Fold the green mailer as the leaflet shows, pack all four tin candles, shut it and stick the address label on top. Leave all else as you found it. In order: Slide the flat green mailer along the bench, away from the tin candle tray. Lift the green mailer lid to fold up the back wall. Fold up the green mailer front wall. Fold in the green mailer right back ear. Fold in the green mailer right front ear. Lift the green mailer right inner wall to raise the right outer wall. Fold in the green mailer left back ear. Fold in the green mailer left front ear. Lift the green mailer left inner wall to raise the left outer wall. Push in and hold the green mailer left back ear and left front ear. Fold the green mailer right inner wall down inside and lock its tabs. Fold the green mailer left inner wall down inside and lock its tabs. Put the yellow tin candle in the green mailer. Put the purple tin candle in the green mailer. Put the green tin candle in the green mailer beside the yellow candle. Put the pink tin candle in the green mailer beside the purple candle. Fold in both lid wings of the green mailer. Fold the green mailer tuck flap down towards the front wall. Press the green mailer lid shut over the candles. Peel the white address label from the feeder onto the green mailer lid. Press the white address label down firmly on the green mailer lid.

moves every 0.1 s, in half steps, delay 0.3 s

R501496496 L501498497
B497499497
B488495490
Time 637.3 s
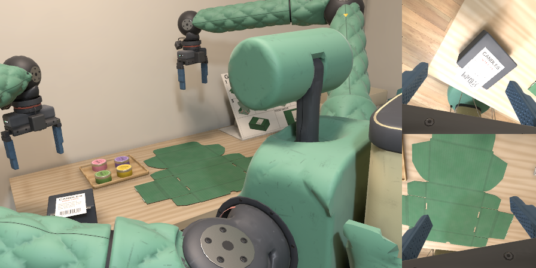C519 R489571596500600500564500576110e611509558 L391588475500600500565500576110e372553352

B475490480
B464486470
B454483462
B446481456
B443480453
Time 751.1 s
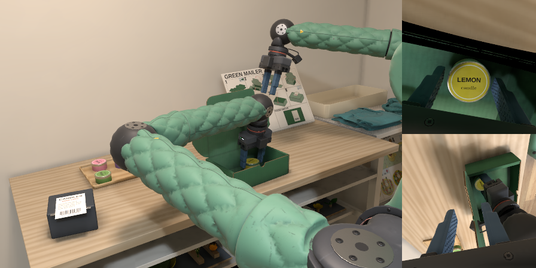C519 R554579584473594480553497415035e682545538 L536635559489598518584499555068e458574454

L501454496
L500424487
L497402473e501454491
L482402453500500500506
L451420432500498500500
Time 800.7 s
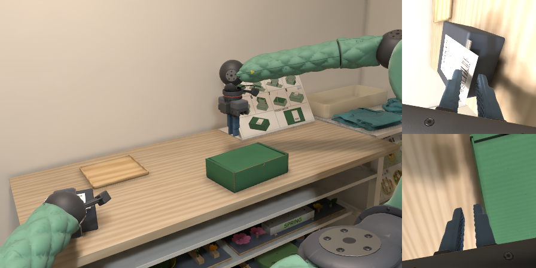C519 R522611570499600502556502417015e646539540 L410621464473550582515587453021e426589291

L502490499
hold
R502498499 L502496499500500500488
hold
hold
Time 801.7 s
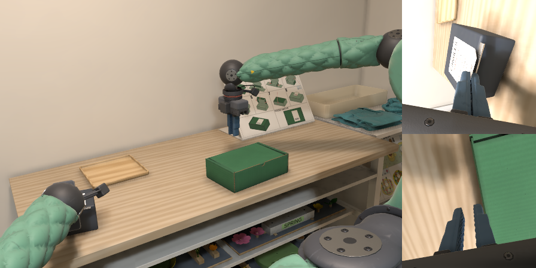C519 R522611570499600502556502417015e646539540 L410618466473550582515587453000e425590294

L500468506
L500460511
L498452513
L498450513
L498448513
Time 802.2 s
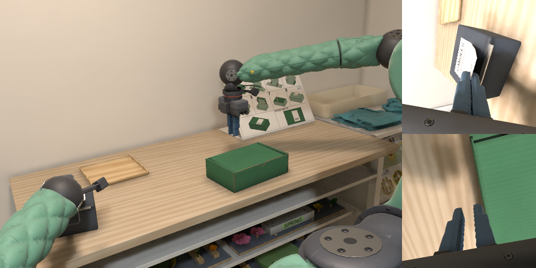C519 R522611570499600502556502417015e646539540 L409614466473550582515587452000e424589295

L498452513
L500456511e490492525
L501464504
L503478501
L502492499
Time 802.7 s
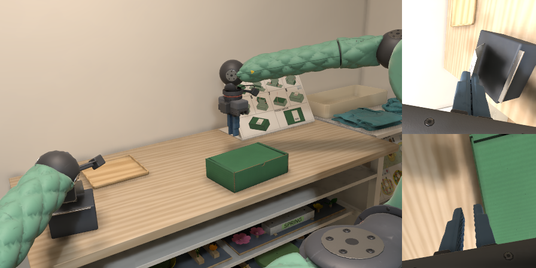C519 R522611570499600502556502417015e646539540 L408602470473550582515587452000e422589299

hold
hold
L534496518500498500500
L568496538500496500500
Re485508501 L593498552500494500500e473496575
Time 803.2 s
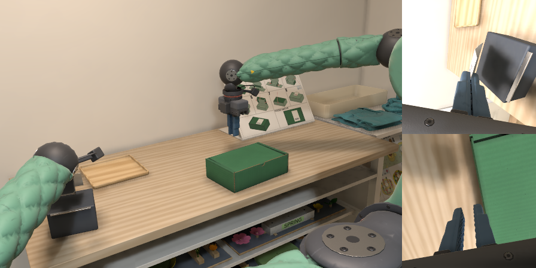C519 R522611570499600502556502417015e646539541 L408598471473550582515587453000e422587300

L601496558500494500500e470492585
L603494557500494500500
L608496560500494500500
L611496563500494500500
L611498563500494500500e479496633
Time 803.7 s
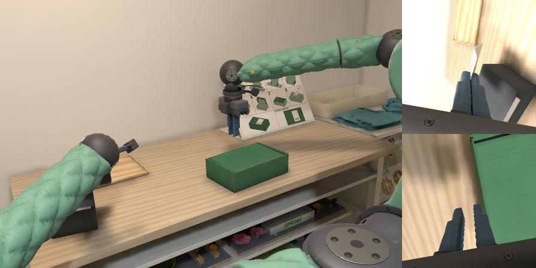C519 R522611570499600502556502417015e646539540 L425598481470550581517587453000e417586314

L610498561500494500500e487490638
Re485504501 L608496560501494502500
L608496562501494502500e498500647
L611494563500494500500e507500654
L608502562500492500500e519498657
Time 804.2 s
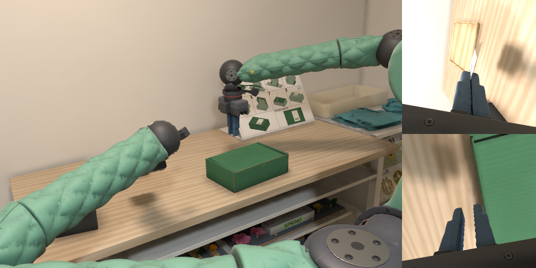C519 R522611570499600502556502417015e646539540 L457598499465550579520587454000e411585345

L606496560500492500500
L608494560500494500500
L610496561500494500500e546494649
L610498561500494500500e559494649
L608496560500494500500e563496639
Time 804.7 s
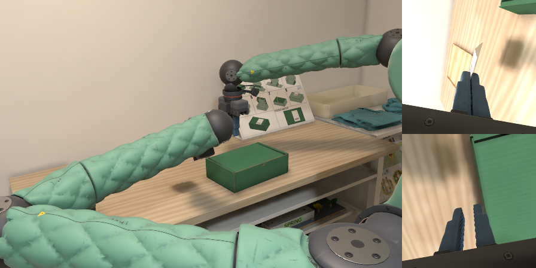C519 R522611570499600502556502417015e646538540 L486598516460550577523587456000e415582385

L608498562500494500500e570494634
L606498560501494502500
L605496559501494502500
L599496554500494500500
L585496549502494499500e575502588
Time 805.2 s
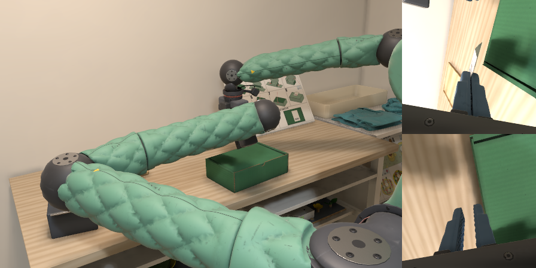C519 R522611570499600502556502417015e646538540 L515598532455550574526587457000e431579423

L573498540502496499500e567500572
L541496520500498500500
L514496504
hold
hold
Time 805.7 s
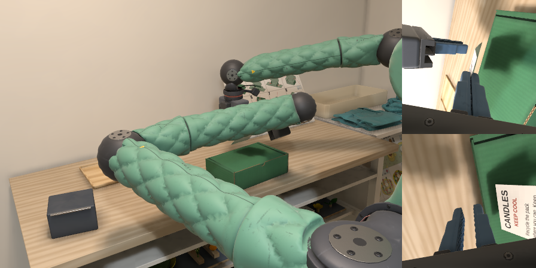C519 R523611570499600502556502418015e646538540 L539598546451550572528587459000e452577449

hold
hold
hold
hold
L497496497
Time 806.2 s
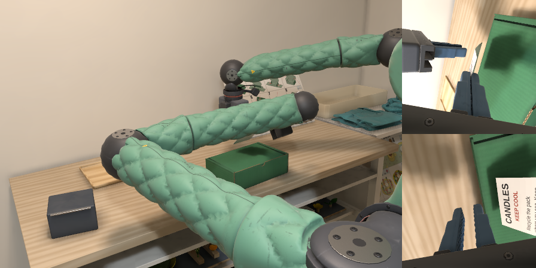C519 R522611570499600502556502417015e646538540 L539598546451550572528587459000e454577451

hold
hold
hold
R505500485 L501518496
R510506473 L498538494
R513508470 L498538494
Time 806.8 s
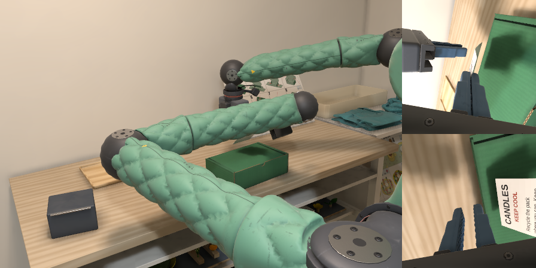C519 R522611570499600502556502417015e646538540 L539598546451550572528587459000e454577451

R515510471 L501528496
R519510470 L505524490
R521512469 L509524484
R519516470 L510532481
R516522473 L509538484
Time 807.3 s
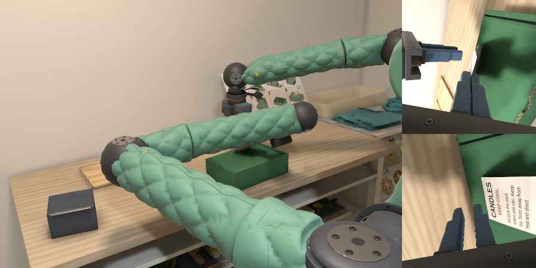C519 R525613566499600502556502417015e649538540 L538605546451550572528587459000e453581451

R510522480 L506536487
R504518488 L503528490
R502514495 L502516493
R501514496
R501512496
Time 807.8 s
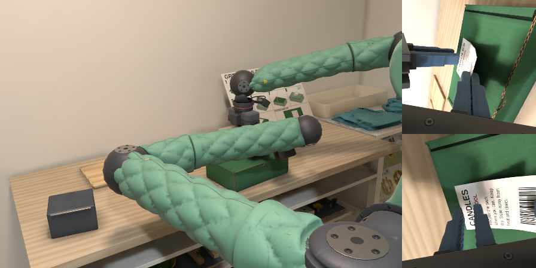C519 R530618558499600502557502418015e654539541 L541615542451550572528587459000e454587451

R499510498
hold
R499508498
hold
hold
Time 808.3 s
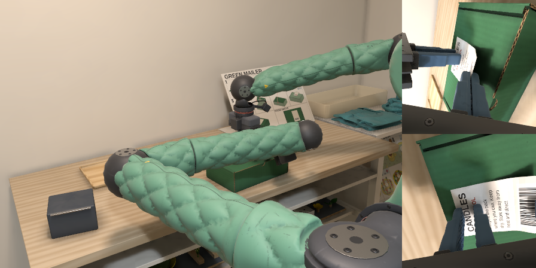C519 R530622558499600502556502417015e654541541 L541617542451550572528587459000e454589451

L501496497500500500512
hold
hold
R501508497500502500500
hold
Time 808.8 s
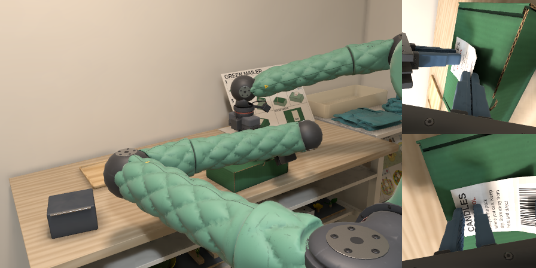C519 R530622558499600502556502417015e654541541 L541618542451550572528587459000e454589451

hold
L501496496
L505492490
L510490481
L518488473
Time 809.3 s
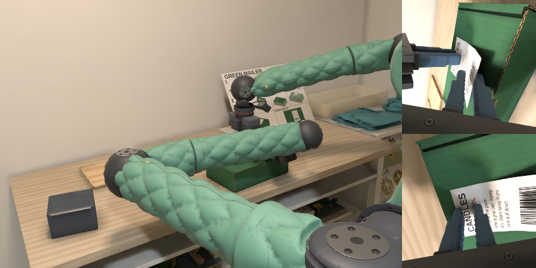C519 R530622558498600502556503417015e654541541 L541617542451550572528587459012e454589452

L520482467
L520472467
R499502498 L507466466500500500528
R499490498 L480466462e474478475
R510484481 L458462453e456442454
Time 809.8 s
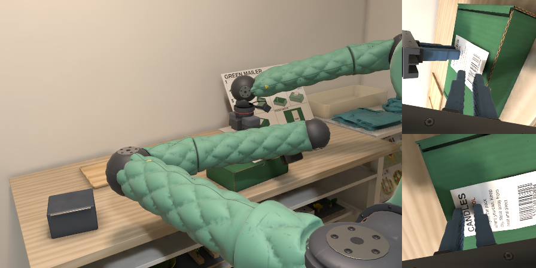C519 R530622558498600502556503417015e654541541 L545614536451550572528587459012e455588452

R532484451 L443454441e446434436
R536492445 L443450435e445462433
R521506469 L445452439e446472430
R502514493 L452462453e459450436
R498518501 L460474465e468454445
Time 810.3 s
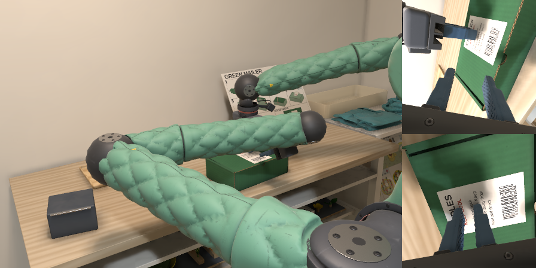C519 R534620552499600502556503417015e657539540 L537605524451550572527587459040e447577444

R500502500 L476480474e479478465
R501488497 L491490486e491502486
R513482483 Le497508497
R532484453
R535496448
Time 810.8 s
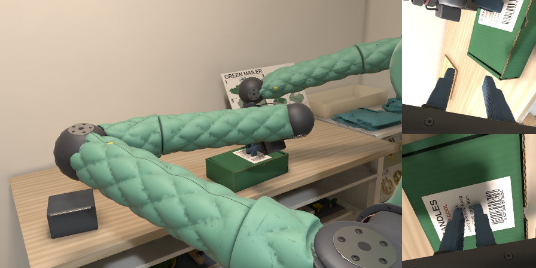C519 R535622550499600502556502417015e660540540 L527597514451550572528587459040e437566430

R519508470
R504516492
R497516499
R497500499
R499488498
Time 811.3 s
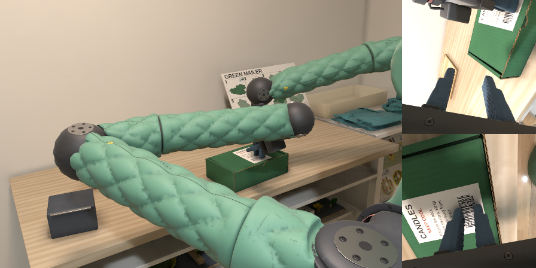C519 R541622542498600502556503417015e665538540 L527597514451550572528587459040e437566429

R499468498e492490496
R502446499
R518432509500500500540
R545430525500500500540
R564432539500500500540e557494488
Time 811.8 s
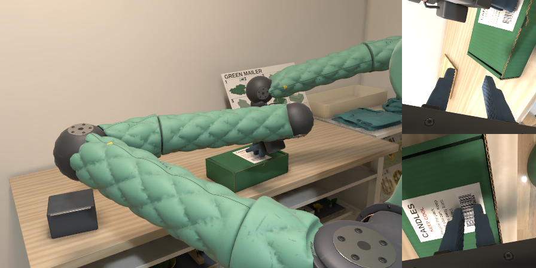C519 R541619543499600502556502417015e665538539 L527597514451550572528587458040e437566429

R573438546500500500540e561498487
R574440548500500500522e559504488
R572442547e555506489
R559452536
R543462527
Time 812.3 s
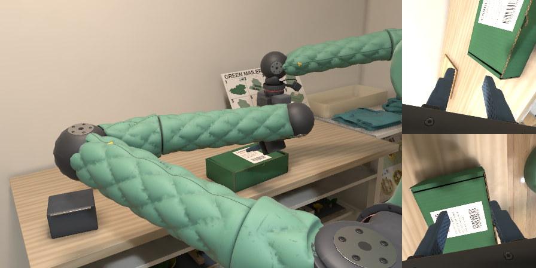C519 R555601552498600502556502417060e679534535 L527597514451550572528587459040e437566429

R527476516
R513488506
hold
hold
R499496496
